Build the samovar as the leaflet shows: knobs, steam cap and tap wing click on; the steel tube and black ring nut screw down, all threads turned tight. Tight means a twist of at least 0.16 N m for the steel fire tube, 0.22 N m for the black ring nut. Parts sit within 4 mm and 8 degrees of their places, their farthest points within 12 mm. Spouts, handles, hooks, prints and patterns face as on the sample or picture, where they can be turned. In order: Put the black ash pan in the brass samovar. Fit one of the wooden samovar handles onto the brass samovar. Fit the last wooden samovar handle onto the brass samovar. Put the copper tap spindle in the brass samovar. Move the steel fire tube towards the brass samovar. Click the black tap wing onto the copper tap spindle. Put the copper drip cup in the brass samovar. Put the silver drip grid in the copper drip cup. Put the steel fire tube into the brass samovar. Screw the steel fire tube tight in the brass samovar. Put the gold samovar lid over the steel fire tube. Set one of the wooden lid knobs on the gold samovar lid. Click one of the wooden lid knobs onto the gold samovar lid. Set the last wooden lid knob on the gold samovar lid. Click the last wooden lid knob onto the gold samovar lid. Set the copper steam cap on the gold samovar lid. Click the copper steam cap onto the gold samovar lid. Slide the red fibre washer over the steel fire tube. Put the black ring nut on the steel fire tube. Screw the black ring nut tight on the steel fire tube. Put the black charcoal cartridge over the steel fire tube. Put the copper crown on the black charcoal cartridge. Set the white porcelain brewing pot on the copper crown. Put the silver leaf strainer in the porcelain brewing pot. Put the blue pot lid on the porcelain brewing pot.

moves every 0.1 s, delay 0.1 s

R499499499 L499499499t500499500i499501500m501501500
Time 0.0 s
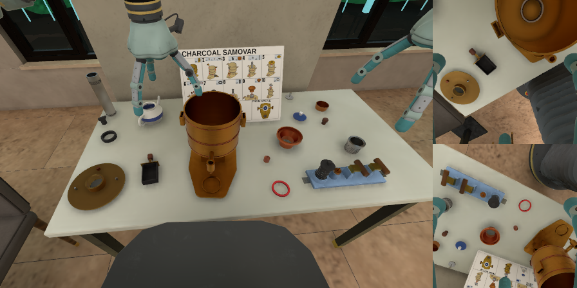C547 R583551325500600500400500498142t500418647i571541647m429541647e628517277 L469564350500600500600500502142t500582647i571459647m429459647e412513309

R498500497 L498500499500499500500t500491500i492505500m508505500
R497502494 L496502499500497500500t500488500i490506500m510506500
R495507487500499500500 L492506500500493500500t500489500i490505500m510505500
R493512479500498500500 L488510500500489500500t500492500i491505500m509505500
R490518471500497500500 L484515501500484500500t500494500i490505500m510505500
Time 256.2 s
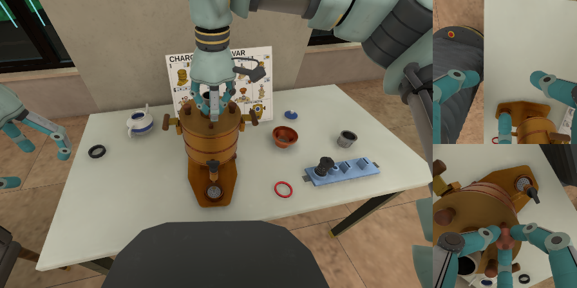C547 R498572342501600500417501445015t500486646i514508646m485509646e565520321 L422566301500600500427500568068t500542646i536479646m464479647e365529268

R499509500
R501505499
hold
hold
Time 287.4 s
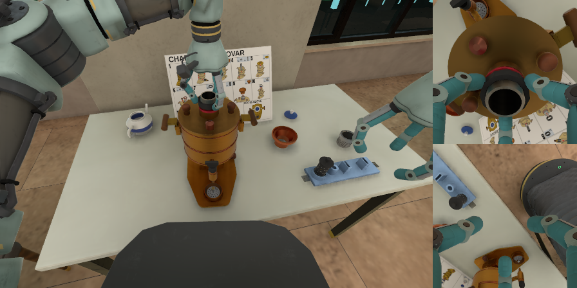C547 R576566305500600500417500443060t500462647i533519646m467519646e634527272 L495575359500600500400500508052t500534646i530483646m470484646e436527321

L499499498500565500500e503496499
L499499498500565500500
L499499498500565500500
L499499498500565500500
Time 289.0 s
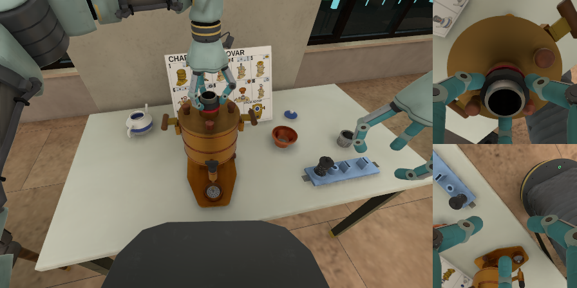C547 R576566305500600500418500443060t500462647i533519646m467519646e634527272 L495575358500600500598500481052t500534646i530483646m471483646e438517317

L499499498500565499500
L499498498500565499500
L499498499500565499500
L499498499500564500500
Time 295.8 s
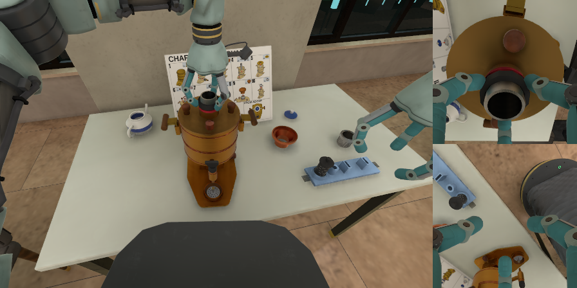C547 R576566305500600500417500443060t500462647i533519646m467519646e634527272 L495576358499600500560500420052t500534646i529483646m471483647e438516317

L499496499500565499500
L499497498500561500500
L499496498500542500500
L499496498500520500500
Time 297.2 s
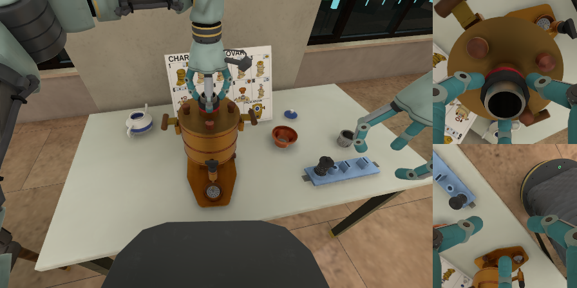C547 R576566305500600500418500443060t500462647i533519646m467519646e634527272 L495575358500600500514500401058t500537646i532482647m467481647e438516317

L498499499500434500500m497498499
L498499499500434500500i502499500m499499500
L499499499501434500500
L499499498501433500500
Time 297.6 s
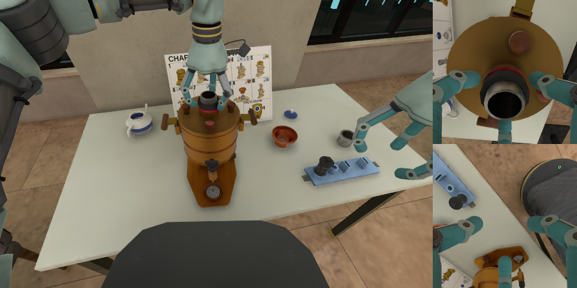C547 R576566305500600500417500443060t500462647i533519646m467519646e634526272 L495575359500600500582500443066t500540646i535479647m464479646e438517317

L499499498501433500500e500509504
L499499498500433499500
L499499499500434499500
L499499499500434500500
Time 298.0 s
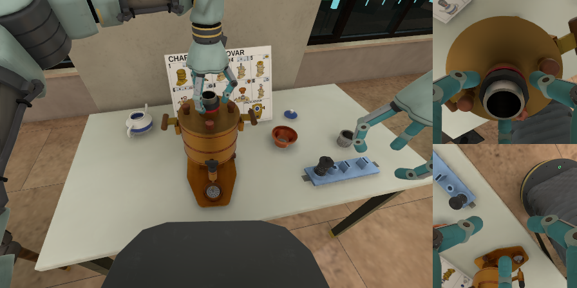C547 R576566305500600500418500443060t500462647i533519646m467519646e634527272 L495575359500600500597500523065t500541646i535479647m465479647e437519318

L499499499500434500500
L500499498500434500500
L499499498500434500500
L499499499500434500500
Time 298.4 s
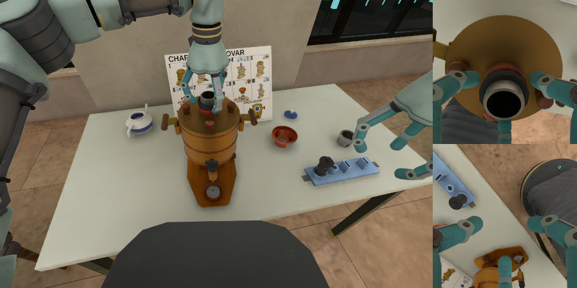C547 R576566305500600500417500443060t500462647i533519646m467519646e634527272 L495575359500600500548500588065t500541646i535479647m465479647e437521319

L498499499500433500500
L499499499500433500500
L499499498500433500500
L499499498500434500500e502511504
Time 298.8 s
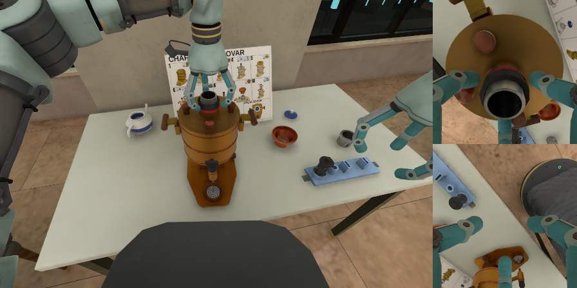C547 R576566305500600500417500444060t500462647i533519646m467519646e634527272 L495575359500600500477500597065t500541646i535479647m465479647e437523319

L499498499500434500500
L499499499500434500500
L499498499500434500500
L499499498500434500500
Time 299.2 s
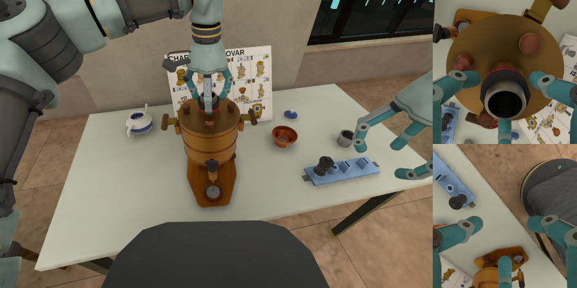C547 R576566305500600500418500443060t500462647i533519646m467519646e634527272 L495575359500600500408500539065t500541646i535479647m465479647e436526320

L499499498500433500500
L499499499500436500500t500496500i496502500m504502500
L499499499500448500500i496503500m505503500
L499499499500466500500t500495500i496503500
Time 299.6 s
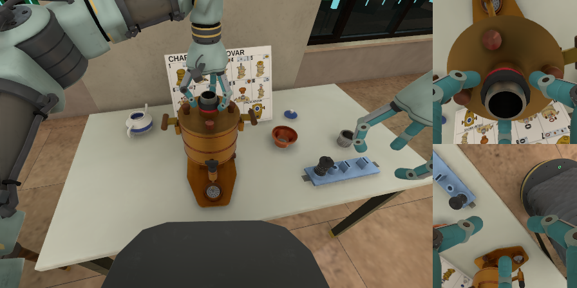C547 R576566305500600500418500443060t500462647i533519646m467519646e634527272 L495575358500600500409500459064t500540646i535480647m465480647e436529321

L499499499500489500500t500495500i496503500m505503500
L499498498500511500500t500501500i496503500m500501500e503502501
L499499498500534500500t500499500i499500500m501501500
L499499498500551500500t500494499i493504498m508504498
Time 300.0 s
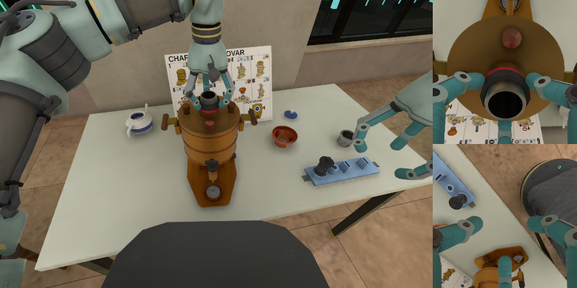C547 R576566305500600500418500443060t500462647i533519646m467519646e634527272 L495575359500600500421500438056t500536647i531482647m469482647e437530321

L499499499500560500500t500488497i487508495m515508495
L499498499500563500500t500486496i483511493m519510493
L499498499500563500500
L499498499500563499500
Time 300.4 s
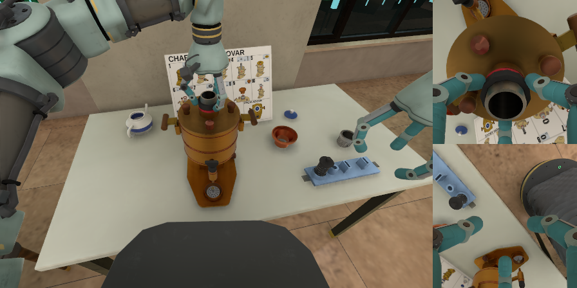C547 R576566305500600500417500443060t500462647i533519646m467519646e634527272 L495576358500600500400500502053t500535646i529483646m470483647e437528321

L499498499500563499500i483509494
L499498499500563499500
L499498499501563500500
L499498499500563500500
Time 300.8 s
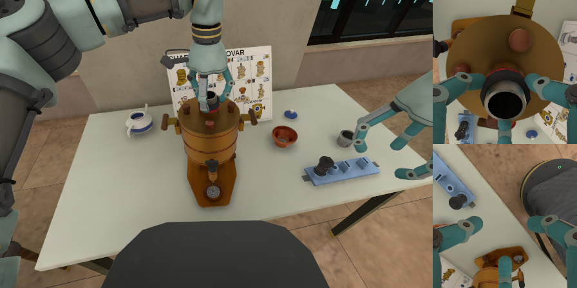C547 R576566305500600500418500443060t500462647i533519646m467519646e634527272 L495576359500600500431500573053t500535646i529483646m471483647e437524320

L499498499500564500500
L500498499500564500500
L500498499500563499500
L500497499500563500500
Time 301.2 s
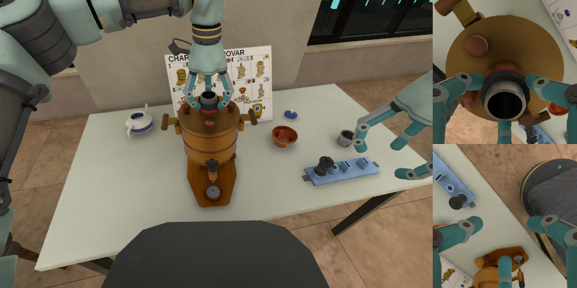C547 R576566305500600500418500443060t500462647i533519646m467519646e634527272 L495576359499600500504500600053t500535646i529483646m471482647e437521319

L500497499500563500500e503499500
L500497499500564500500
L499498498500563499500m516512493
L499497498500563500500
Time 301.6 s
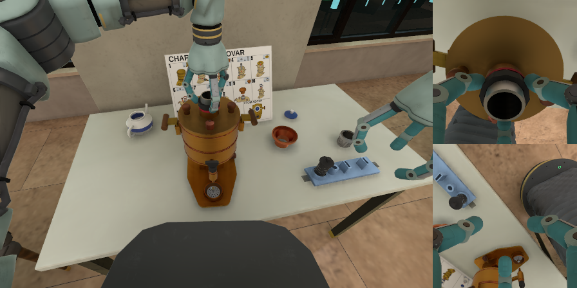C547 R576566305500600500417500443060t500462647i533519646m467519646e634527272 L495576359499600500567500574053t500534646i529482647m471482647e437520318

L499497498500563500500
L500497498500564500500
L500497498499563500500
L500497498500563500500
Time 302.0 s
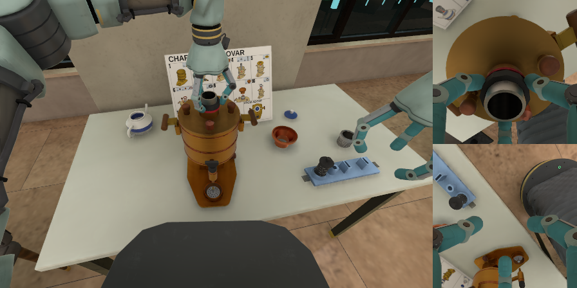C547 R576566305500600500417500444060t500462647i533519646m467519646e634527272 L495576358500600500600500494053t500534646i529482646m470483647e437518318

L500497498500563500500
L499497498500564500500m518511493
L499497498500564500500
L499497498500563500500
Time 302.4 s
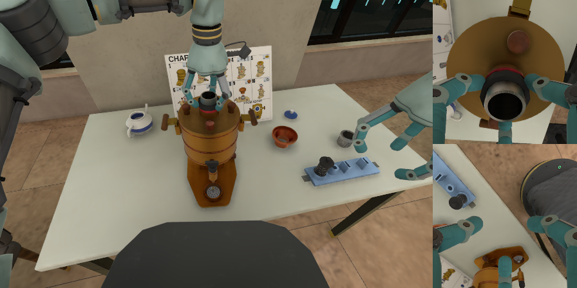C547 R576566305500600500418500443060t500462647i533519646m467519646e634527272 L495576358500600500566500425053t500534646i529482646m469483647e438517317

L499497498500563500500
L499497498500560500500
L499497498500541500500
L499497499500520500500
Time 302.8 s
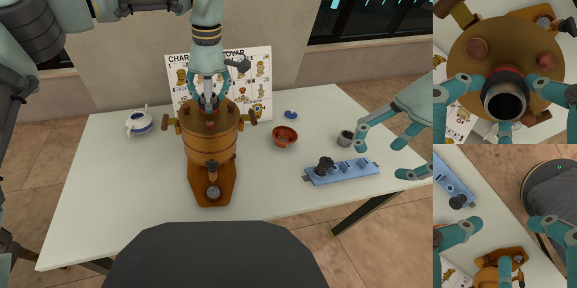C547 R576566305500600500417500444060t500462647i533519646m467519646e634527272 L495576358500600500502500400053t500534646i529482646m470483647e438516316

hold
hold
Lm518509494
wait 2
L499496498
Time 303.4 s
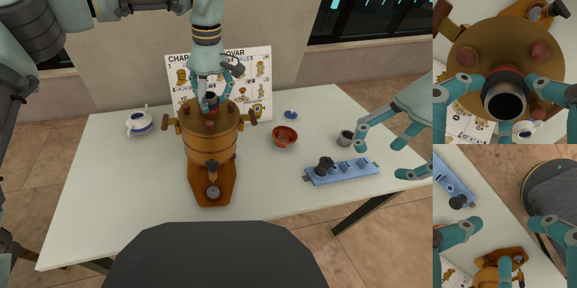C547 R576566305500600500418500443060t500462647i533519646m467519646e634527272 L495576358500600500476500403053t500534646i529482646m470483647e438516316

L499495498
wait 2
L499496498500494500500t500494498i492505497m509505497
L499496499500484500500t500499500i499500500m501500500
L500496499500465500500t500501500i501499500m499499500
L500497498500449500500t500503500i502498500m497499500
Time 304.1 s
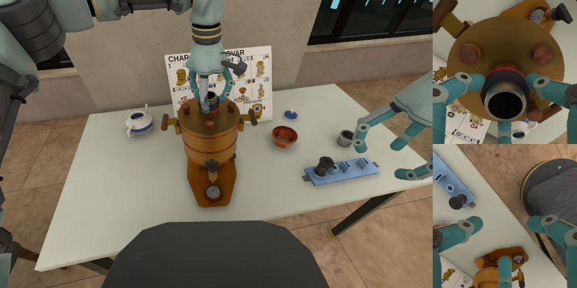C547 R576566305500600500418500443060t500462647i533519646m467519646e634527272 L495575358500600500488500401055t500535647i530482647m469482647e438515316

L499500498500438500500t500504500i503498500m496499500e501507503
L498501499500435500500t500505500i505497500m496499500
L498500499500434500500t500503500i504498500
L499499499500434500500
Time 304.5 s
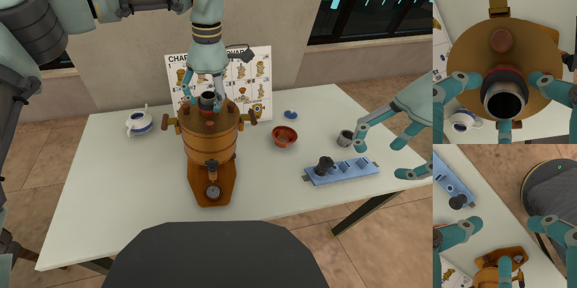C547 R576566305500600500418500443060t500462647i533519646m467519646e634527272 L495575359500600500559500419063t500540647i533480647m465480647e438516317

L499499498500434500500
L499499498500434500500i501500500
L499499499500434500500
L499499499500434500500e501508503
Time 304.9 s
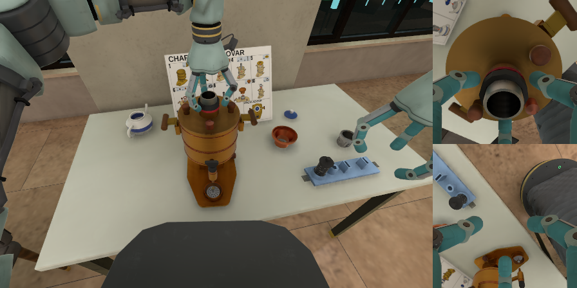C547 R576566305500600500418500443060t500462647i533519646m467519646e634527272 L495575358500600500599500489066t500541646i535479647m464480647e438517317

L499499499500434500500
L499499498501434500500
L499499498500434500500
L499499498500434500500
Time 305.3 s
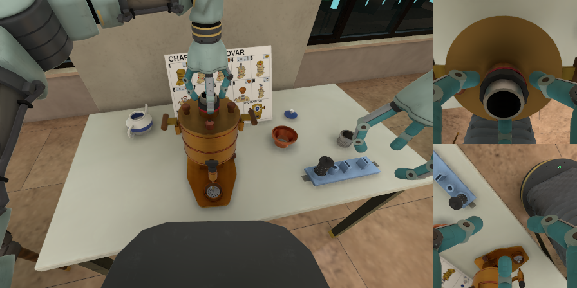C547 R576566305500600500418500443060t500462647i533519646m467519646e634527272 L495575358500600500575500566066t500541646i535479647m464480647e437519318

L499499499500434500500
L499498499500434500500
L499498499500434500500e502509504
L499499499500434500500
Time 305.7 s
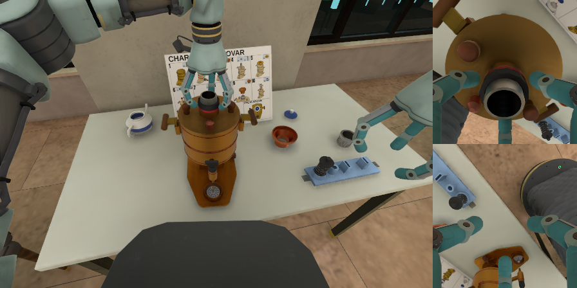C547 R576566305500600500418500443060t500462647i533519646m467519646e634526272 L495575359500600500512500599066t500541646i535479647m464480647e437521319

L499499499500434500500
L499499498500434500500
L499499498500434500500
L499499498500436500500t500496500i496502500m504502500
